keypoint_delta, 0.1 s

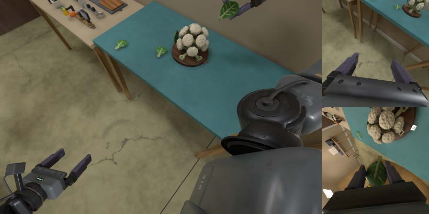R 271 314 573, -77 63 -8, 62 71 -35, 56. L -297 482 33, 19 66 73, 98 -7 -19, 94. Base. Camera 609, 0 91 41, 100 0 0

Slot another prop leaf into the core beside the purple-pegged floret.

R518533517509511530491492499 L500500500
